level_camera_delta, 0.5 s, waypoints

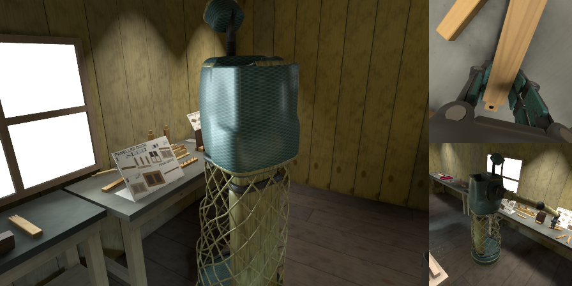R 27 709 2369, 0 100 0, 98 0 -19, 40. Base. Camera 738, -1 29 96, 100 4 0

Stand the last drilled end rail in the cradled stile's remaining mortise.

R507389376557472515490 B500500500
